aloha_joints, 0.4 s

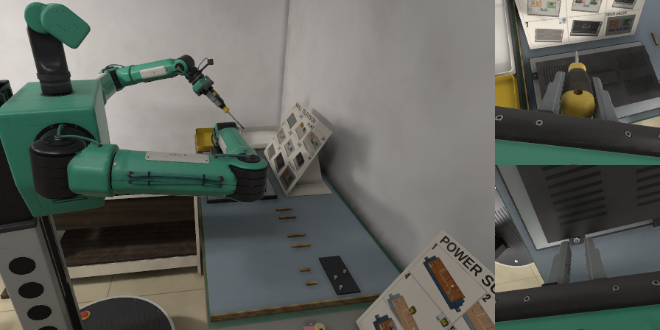R joints 83 14 -93 98 -98 85 8, 526 40 78, 1 1 -100, 97 -24 1, 18. L joints 86 80 -71 118 -91 59 9, 588 360 300, 62 -35 -70, -51 -86 -1, 33. Torso joints 650. Base. Camera 231 -962 684, 31 84 -45, 94 -34 3
[1.496, 1.388, -1.237, 2.052, -1.594, 1.022, 0.159, 0.30, 1.457, 0.248, -1.624, 1.704, -1.703, 1.491, 0.140, 0.16, 0.650, 0.000, 0.000, 0.000]

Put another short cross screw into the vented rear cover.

[1.496, 1.388, -1.237, 2.053, -1.595, 1.022, 0.160, 0.00, 1.491, 0.401, -1.593, 1.736, -1.662, 1.514, 0.004, 0.16, 0.650, 0.000, 0.000, 0.000]
